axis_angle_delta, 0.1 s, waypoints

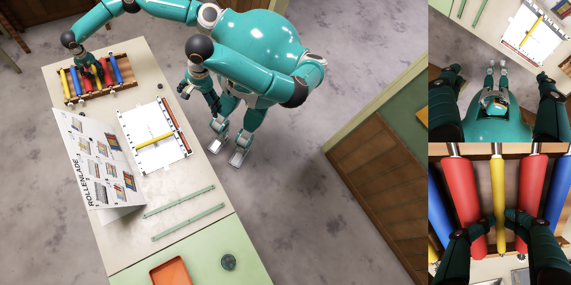R 416 -645 42, -9 6 -99, -83 55 10, 12, tips 0 -14 145, 12 15 147, -12 15 146. L 439 -18 399, 0 0 -100, 0 -100 0, 126, tips 0 75 145, 12 -74 147, -12 -74 147. Base. Camera 843 251 1147, -37 -17 -91, -55 83 7

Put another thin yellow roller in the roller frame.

right position: 0.5 0.5 3.8; rotation: 0.67 0.03 -0.74 0.9; gripper: 0.1; thumb: 0.0 1.9 -0.9; index: 0.0 -1.6 -0.7; middle: 0.0 -1.6 -0.7
left position: 0.0 0.0 0.1; rotation: 0.30 -0.92 0.26 0.1
base: 0.0 0.0 0.0
